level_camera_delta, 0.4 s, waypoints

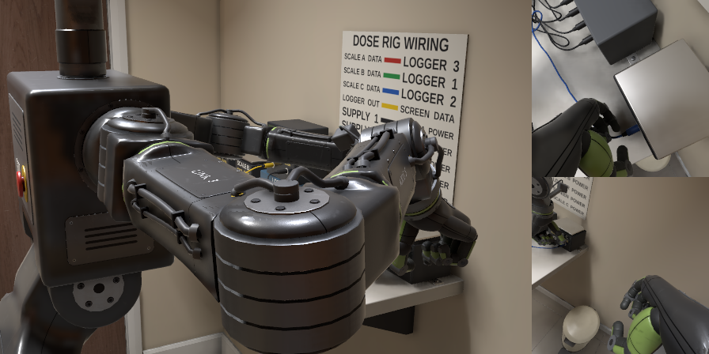R 203 314 724, -8 97 22, 85 -5 52, 10, tips 18 29 106, 17 65 108, 6 43 74, -10 40 66, -21 39 60. L 247 462 1095, 43 80 -41, 39 -58 -71, 12, tips 16 -28 107, 17 -66 108, 7 -44 69, -10 -41 61, -22 -40 55. Base. Camera 504, 0 25 97, 100 -1 0

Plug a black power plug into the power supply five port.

R477552601500518499501t500500500i500500499m500500500r500500500l500500500 L428426488525544494499t500500499i500501500m499500505r500500502l501501505
